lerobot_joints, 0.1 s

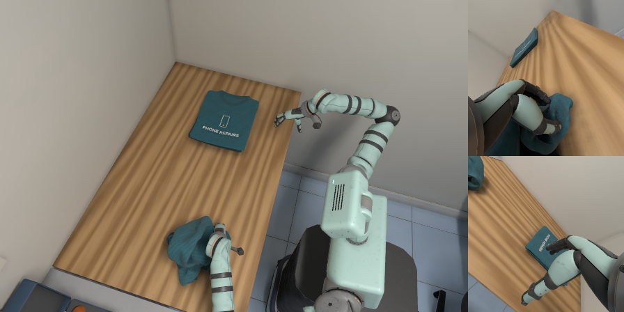R joints 109 134 -67 129 131 -83 49, 390 -408 1039, 0 0 -100, 100 0 0, 81, tips 13 -10 103, 18 89 104, 3 90 105. L joints 76 50 -52 106 99 -74 17, 529 42 824, 0 0 -100, -34 94 0, 38, tips 13 -12 105, 17 -61 105, 4 -64 105. Torso joints 128. Base. Camera 412 463 2061, 12 -54 -83, -96 -29 5
{"right_j1.pos": 108.8, "right_j2.pos": 134.4, "right_j3.pos": -67.3, "right_j4.pos": 128.8, "right_j5.pos": 130.6, "right_j6.pos": -83.3, "right_j7.pos": 48.5, "right_grip.pos": 100, "right_thumb_x.pos": 12.6, "right_thumb_y.pos": -10.3, "right_thumb_z.pos": 103.3, "right_index_x.pos": 17.8, "right_index_y.pos": 89.0, "right_index_z.pos": 104.3, "right_middle_x.pos": 3.4, "right_middle_y.pos": 89.6, "right_middle_z.pos": 105.3, "left_j1.pos": 76.0, "left_j2.pos": 50.1, "left_j3.pos": -51.8, "left_j4.pos": 105.8, "left_j5.pos": 99.4, "left_j6.pos": -74.1, "left_j7.pos": 17.5, "left_grip.pos": 47, "left_thumb_x.pos": 12.8, "left_thumb_y.pos": -12.2, "left_thumb_z.pos": 104.5, "left_index_x.pos": 17.5, "left_index_y.pos": -61.3, "left_index_z.pos": 105.1, "left_middle_x.pos": 3.7, "left_middle_y.pos": -64.1, "left_middle_z.pos": 105.2, "t1.pos": 128.3, "forward.pos": 0.0, "left.pos": 0.0, "turn_left.pos": 0.0}

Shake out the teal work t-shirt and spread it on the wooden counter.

{"right_j1.pos": 108.8, "right_j2.pos": 134.4, "right_j3.pos": -67.3, "right_j4.pos": 128.8, "right_j5.pos": 130.6, "right_j6.pos": -83.3, "right_j7.pos": 48.5, "right_grip.pos": 100, "right_thumb_x.pos": 12.6, "right_thumb_y.pos": -10.3, "right_thumb_z.pos": 103.3, "right_index_x.pos": 17.8, "right_index_y.pos": 89.0, "right_index_z.pos": 104.3, "right_middle_x.pos": 3.4, "right_middle_y.pos": 89.6, "right_middle_z.pos": 105.3, "left_j1.pos": 76.0, "left_j2.pos": 50.1, "left_j3.pos": -51.8, "left_j4.pos": 105.8, "left_j5.pos": 99.4, "left_j6.pos": -74.1, "left_j7.pos": 17.4, "left_grip.pos": 38, "left_thumb_x.pos": 12.8, "left_thumb_y.pos": -16.2, "left_thumb_z.pos": 104.5, "left_index_x.pos": 17.4, "left_index_y.pos": -57.4, "left_index_z.pos": 105.1, "left_middle_x.pos": 3.7, "left_middle_y.pos": -59.1, "left_middle_z.pos": 105.2, "t1.pos": 128.3, "forward.pos": 0.0, "left.pos": -0.2, "turn_left.pos": 0.0}
